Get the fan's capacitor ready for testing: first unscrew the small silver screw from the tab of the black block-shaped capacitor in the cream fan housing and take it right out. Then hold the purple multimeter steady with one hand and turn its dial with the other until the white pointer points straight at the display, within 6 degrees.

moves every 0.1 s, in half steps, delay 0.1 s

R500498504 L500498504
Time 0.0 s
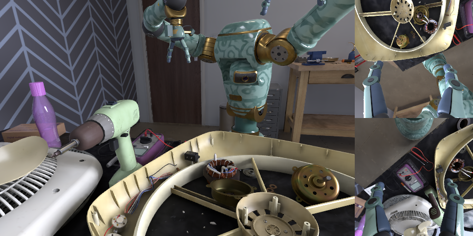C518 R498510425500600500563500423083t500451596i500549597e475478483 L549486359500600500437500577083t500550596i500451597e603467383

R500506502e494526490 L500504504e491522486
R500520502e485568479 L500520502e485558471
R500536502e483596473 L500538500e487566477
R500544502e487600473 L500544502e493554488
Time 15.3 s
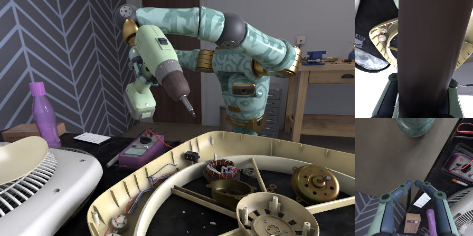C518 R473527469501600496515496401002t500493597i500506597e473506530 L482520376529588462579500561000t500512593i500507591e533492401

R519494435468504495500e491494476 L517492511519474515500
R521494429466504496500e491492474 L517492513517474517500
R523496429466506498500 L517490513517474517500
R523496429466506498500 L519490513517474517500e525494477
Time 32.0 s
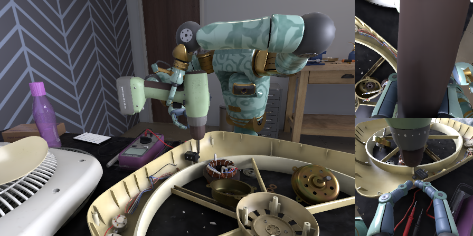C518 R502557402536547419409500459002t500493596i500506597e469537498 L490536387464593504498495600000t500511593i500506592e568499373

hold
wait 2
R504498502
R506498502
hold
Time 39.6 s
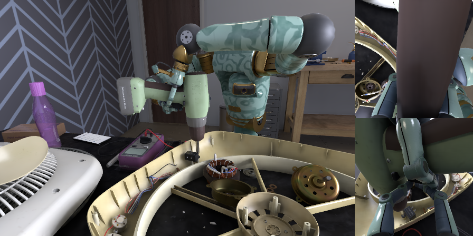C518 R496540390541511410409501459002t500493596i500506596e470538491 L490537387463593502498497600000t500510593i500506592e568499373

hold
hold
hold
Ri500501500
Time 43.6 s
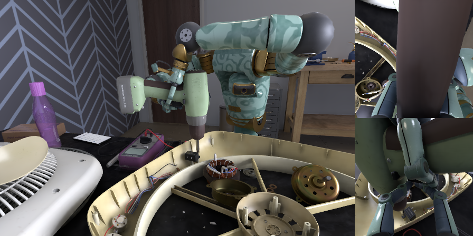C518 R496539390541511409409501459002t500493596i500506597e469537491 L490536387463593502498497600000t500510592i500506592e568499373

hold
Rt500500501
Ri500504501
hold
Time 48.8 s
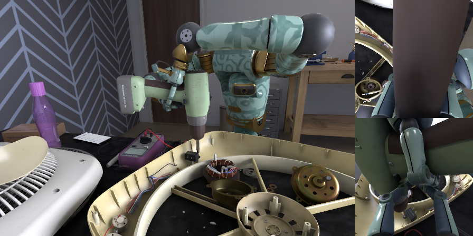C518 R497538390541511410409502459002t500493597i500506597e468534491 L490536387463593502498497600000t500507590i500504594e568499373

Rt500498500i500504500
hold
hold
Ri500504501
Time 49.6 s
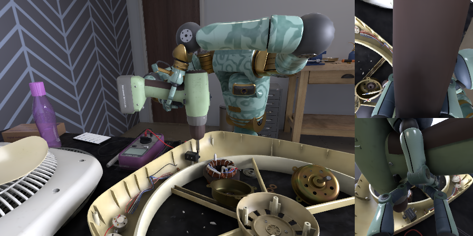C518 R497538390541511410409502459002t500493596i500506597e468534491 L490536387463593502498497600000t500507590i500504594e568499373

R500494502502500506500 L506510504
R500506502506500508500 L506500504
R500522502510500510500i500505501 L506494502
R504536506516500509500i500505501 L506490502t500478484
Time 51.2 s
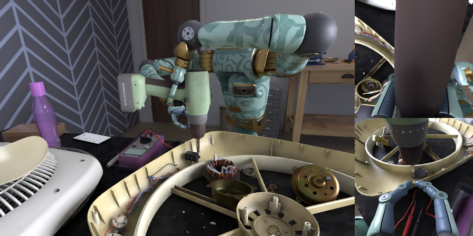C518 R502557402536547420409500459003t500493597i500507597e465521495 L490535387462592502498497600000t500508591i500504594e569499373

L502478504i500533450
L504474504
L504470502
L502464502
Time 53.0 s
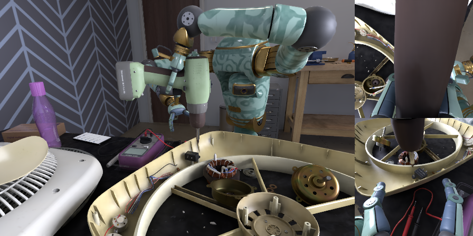C518 R502557402536547420409500459083t500451596i500548597e465521495 L490527387462592502498497600000t500508591i500504594e569496373

Li500531453
R504498504498498504500t500504500i500493500 L504488502t500478480
R504498506493492514500t500513495i500488496 L506474500500506496500t500478481i500532453
R504498508489486525500i500488495 L508460494500514490500
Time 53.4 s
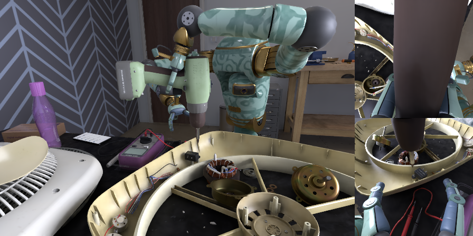C518 R502557403536547420410495456076t500455596i500543597e465520495 L491526387463593503500497600000t500508590i500505594e568495374

R504496508487482531500t500511492i500488490 L512462489497522484500
R504496508485482531500t500513491i500489490 L513472485497528480500
R504496508485482531500t500512493i500490492 L517480479497528478500t500477482i500533453
R502496508487482529500t500509496i500490496 L519482477495528478500
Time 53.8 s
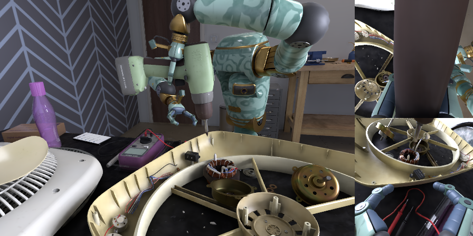C518 R502556404536547420421470447045t500472586i500528586e465517495 L493521383478597507518497598000t500508590i500505594e565493375

R502496508487482529500t500508498i500490498 L523482475493530478500
R504496508487484529500t500513500i500488500 L525484471491530478500i500533452
R504496506487484529500t500509498i500496498 L527484469491528478500t500476481e484490511
R502496506487484529500t500514494i500487493 L527486467491528480500e488488511
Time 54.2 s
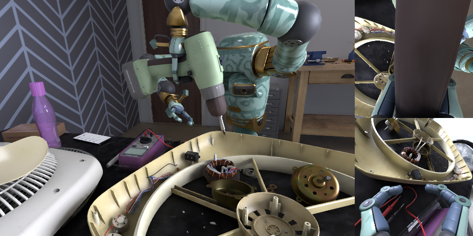C518 R501556405536547420437449441022t500484585i500517585e465514496 L498520376496600504539498592000t500508591i500504594e562492377

R502496506491484530500t500501500i500496500 L528486465489530482500
R504496506493484530500t500497500i500493498 L530488465487530481500
R504496506497486530500t500504498i500484492 L530488465487528481500e498490508
R504498506501486532500t500499500i500497500 L530488463485528483500e502486508
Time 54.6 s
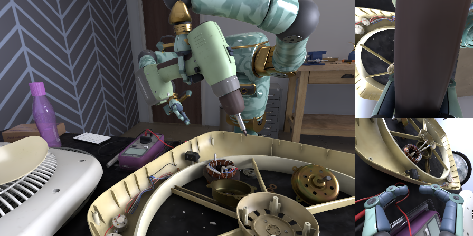C518 R501555406534552421458434438010t500487583i500508581e466509495 L505519367510599495558498581000t500508591i500504594e562490378

R504498506504486534500t500510496i500489495 L532490463485528485500e506484506
R504496504503486532500t500498503i500510506e515446471 L532490465485530485500e508482506
R504496502505484532500 L531490467483530485500e510488504
R504498504507484532500 L531492467483528487500e512494499
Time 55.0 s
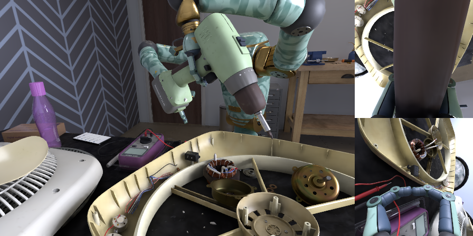C518 R502555406529562427483428432006t500490583i500507582e469498489 L512519358519596480575499566000t500508591i500504594e566487378

R502498502509484532500 L529492467483528487500e516498497
R502498502509484532500 L527492469481530489500e518500495
R504498502511484530500t500499500 L527492471480530491500e522498495
R504498502511484528500 L523492477482528491500e520500495
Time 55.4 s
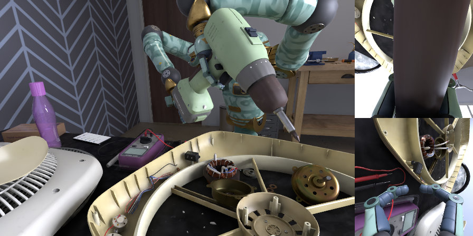C518 R502555406522573435509433427014t500488584i500512584e476484481 L518519350521590462588500548000t500507591i500504595e572486377

R502498502511488524500 L517492485486522493500e516500497
R502500502509490518500 L512494491488516497500e512500497
R502498500507492516500e539474466 L510492494490514496500e510502500
R502500498509490518500e511500483 L512492493488518497500e514500497
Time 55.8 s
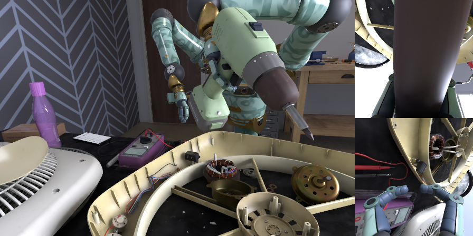C518 R501555405515580442525441424014t500487584i500512584e487474474 L521520346519584450594500535000t500507591i500504595e576486375

R506502496513486521500 L514494491484524495500e520500497
R512502495517482523500 L514496491482526495500e524504495
R512500491519482523500 L510496494480528497500e526504495
R509500488519482523500 L508496498480528499500e526508495
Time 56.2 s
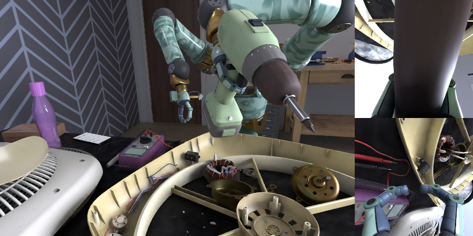C518 R503555403506589454543456421014t500487584i500512584e487476470 L523521342510575435599500516000t500507591i500504595e582487374

R509500486519482523500 L506496502480528499500e526506497
R509500484519482521500 L506498504478530499500
R509500484519482521500 L504498504478530501500
R509500482521482519500 L504498504480528503500e528502501
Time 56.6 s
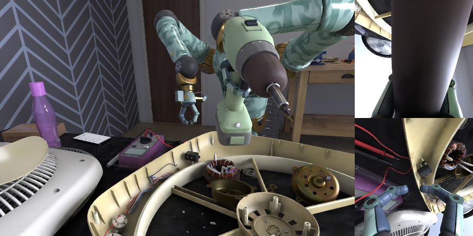C518 R504556399496595468560476424014t500487584i500512584e490478463 L524522341495563423600500493000t500507591i500504595e590489373

R509502482521482517500 L504498504480528503500e530498503
R509502482519482517500 L504498504478530505500e532504503
R509502482519482515500 L506498504478530505500e534508502
R509502480519482513500 L506498502480528507500e534510502
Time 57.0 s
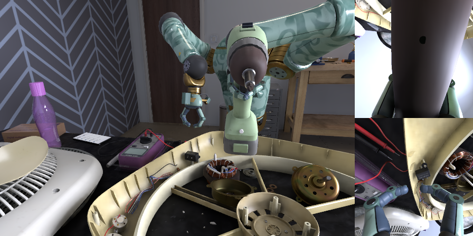C518 R506556395488598482572496431014t500487584i500512584e495482455 L525523341475549417596500471000t500507591i500504595e598490374

R509504482519482511500e514538465 L506498500480528507500e536516502
R509508484517484511500e509546468 L506500502480530509500e538522502
R507514486517484511500e509548470 L504500502480530511500
R505516488514482509500e511544471 L504498502482526511500
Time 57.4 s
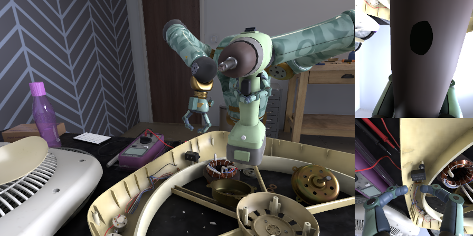C518 R508559390481598494580512441014t500487584i500512584e498490449 L525524340453534418587501451000t500507591i500504595e607496375

R506518490514482507500e509546476 L502498502488518507500
R506518494512486505500e509546476 L500496504
R504520496e503538486 L500494504
R502520498e500534490
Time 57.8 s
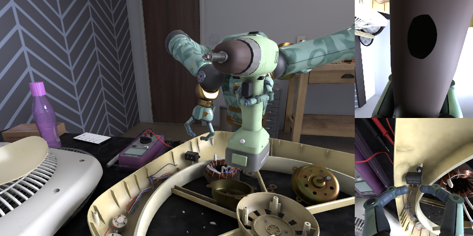C518 R509563388477597500585520451014t500487584i500512584e499498445 L525525340446528421583501444000t500507591i500504595e610499375

R502518500e502528490
R502516502e500524494
R502512504
R500508504
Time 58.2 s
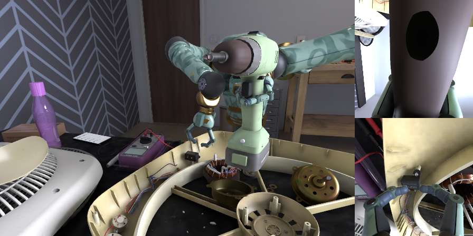C518 R509567387477597500585520451014t500487584i500512584e498502444 L525525340446528421583501444000t500507591i500504595e610499375

hold
hold
hold
hold
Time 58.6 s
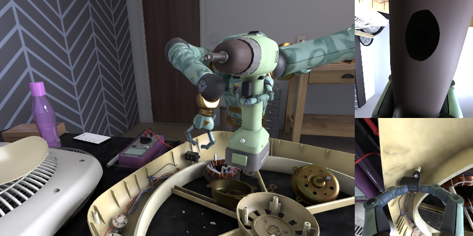C518 R509568387477597500585520451014t500487584i500512584e498503444 L525525340446527421583501444000t500507591i500504595e610499375

hold
R498498504 L500494506
hold
hold
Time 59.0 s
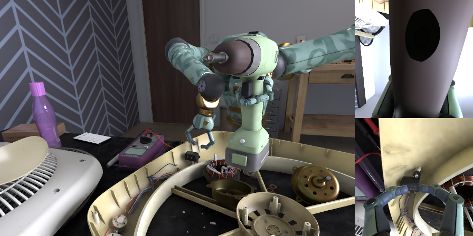C518 R509568387477597500585520451014t500487584i500512584e498503444 L525525340446528421583501444000t500507591i500504595e610499375

R500496504
hold
R500498504
R500508506
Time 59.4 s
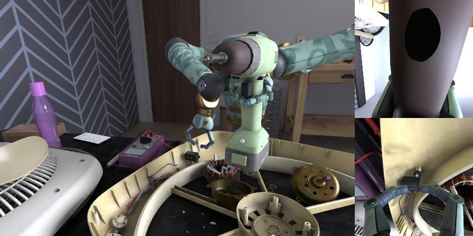C518 R509568387477597500585520451014t500487584i500512584e498503444 L525525340446528421583501444000t500507591i500504595e610499375

R500520506
R500524504e500530494
R500522504e496532498
R500518504500498502500
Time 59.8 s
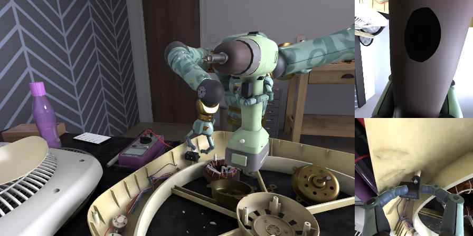C518 R509573388477597500585519451014t500487584i500512584e497507444 L525525340446528421583501444000t500507591i500504595e610499375

R500514504
R500508504
hold
hold
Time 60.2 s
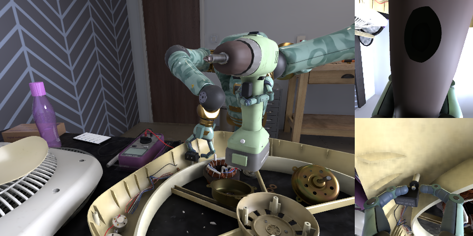C518 R509575388476597500585521452014t500487584i500512584e498509443 L525525340446528421583501444000t500507591i500504595e610499375

R498500504t500504500i500497500
R500502504t500505500i500495500
Rt500505500
Rt500503500i500495500
Rt500501500i500501500
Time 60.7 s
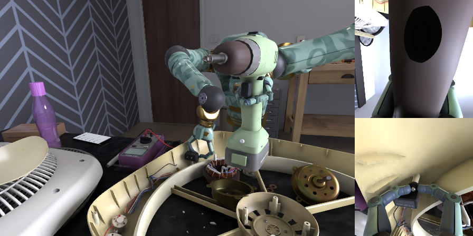C518 R509575388476597500585521452007t500492584i500510585e498509443 L525525340446528421583501444000t500507591i500504595e610499375

Rt500500499i500496498
R498498504t500501498i500494496
Ri500493496
Rt500503499i500494498
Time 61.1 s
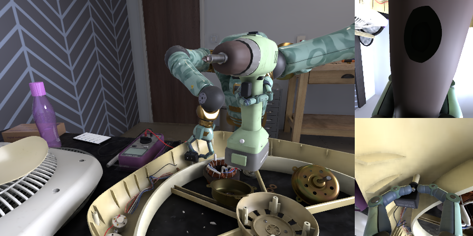C518 R508575388477597500585520452004t500492583i500507583e498509443 L525525340446528421583501444000t500507591i500504595e610499375

hold
R500498504
Rt500502499
hold
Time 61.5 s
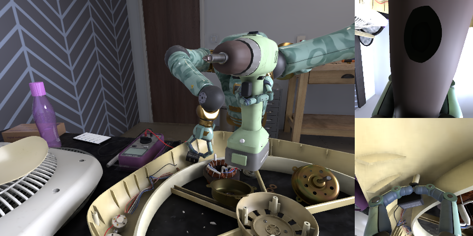C518 R509575388477597500585520452001t500493583i500505583e498509443 L525525340446528421583501444000t500507591i500504595e610499375

hold
hold
R500496504
R500494504
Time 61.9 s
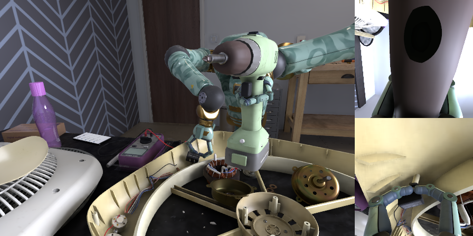C518 R509575388477597500585520452001t500493583i500505583e498509443 L525525340446528421583501444000t500507591i500504595e610499375

R500490504
R500486504t500501500i500498500
R500484504
R500482504t500501500i500498499
